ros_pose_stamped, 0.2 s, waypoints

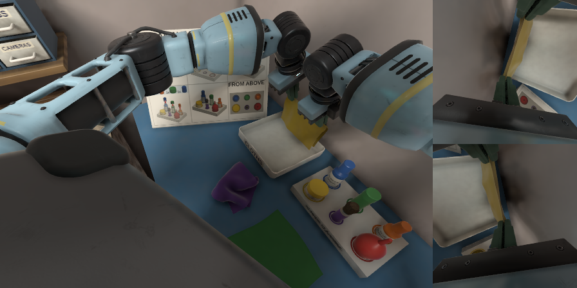R 651 29 116, 38 -19 -91, 80 -42 42, 2. L 709 133 118, 38 -19 -90, -80 42 -43, 2. Base. Head 36 52. Camera 189 44 482, 50 36 -79, 59 -81 0
right_pose: {position: {x: 0.6508, y: 0.0287, z: 0.1162}, orientation: {x: 0.834, y: 0.507, z: 0.117, w: 0.183}}
right_gripper: {position: 0.0022}
left_pose: {position: {x: 0.7089, y: 0.1334, z: 0.1180}, orientation: {x: -0.505, y: 0.834, z: -0.186, w: 0.117}}
left_gripper: {position: 0.0022}
base: {forward: 0.0000, left: 0.0000, turn_left: 0.000}
head: {pan: 0.629, tilt: 0.908}

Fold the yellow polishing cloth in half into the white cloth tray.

right_pose: {position: {x: 0.6473, y: 0.0286, z: 0.1132}, orientation: {x: 0.834, y: 0.507, z: 0.114, w: 0.183}}
right_gripper: {position: 0.0000}
left_pose: {position: {x: 0.7071, y: 0.1358, z: 0.1150}, orientation: {x: -0.508, y: 0.833, z: -0.186, w: 0.118}}
left_gripper: {position: 0.0006}
head: {pan: 0.627, tilt: 0.908}
